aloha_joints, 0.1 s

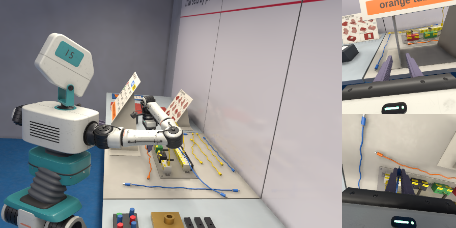R joints 106 72 -81 124 -79 109 -75, 357 -332 139, 7 -9 -99, 79 61 0, 13. L joints 67 50 -73 72 -30 37 -81, 670 168 92, 52 -82 -24, -84 -54 0, 44. Torso joints 293. Base. Camera -1082 -950 752, 91 33 -25, 36 -93 11
[1.166, 0.871, -1.275, 1.260, -0.516, 0.644, -1.406, 0.34, 1.850, 1.261, -1.414, 2.161, -1.372, 1.899, -1.309, 0.10, 0.293, 0.000, 0.000, 0.000]

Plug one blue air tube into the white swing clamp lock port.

[1.166, 0.871, -1.275, 1.261, -0.516, 0.644, -1.406, 0.34, 1.834, 1.268, -1.438, 2.185, -1.550, 1.915, -1.304, 0.00, 0.293, 0.000, 0.000, 0.000]
